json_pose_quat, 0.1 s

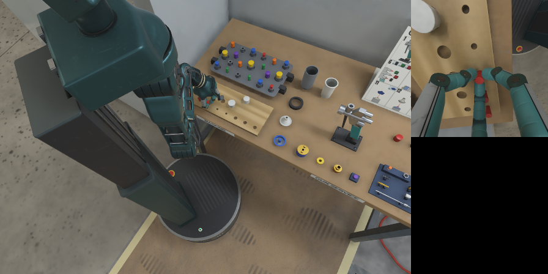R 256 174 21, 0 0 -100, -97 24 0, 11, tips 0 -14 153, 12 7 153, -13 7 152. Base. Camera 44 -425 981, 11 43 -90, 86 -49 -13
{"arm": {"position": [0.256, 0.174, 0.021], "rotation": [0.002, -0.617, 0.787, 0.001], "gripper": 0.011, "thumb": [0.000, -0.014, 0.153], "index": [0.012, 0.007, 0.153], "middle": [-0.013, 0.007, 0.152]}, "base": [0.000, 0.000, 0.000]}

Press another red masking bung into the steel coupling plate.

{"arm": {"position": [0.256, 0.174, 0.025], "gripper": 0.000, "thumb": [0.000, -0.010, 0.152], "index": [0.008, 0.004, 0.153], "middle": [-0.009, 0.006, 0.152]}}
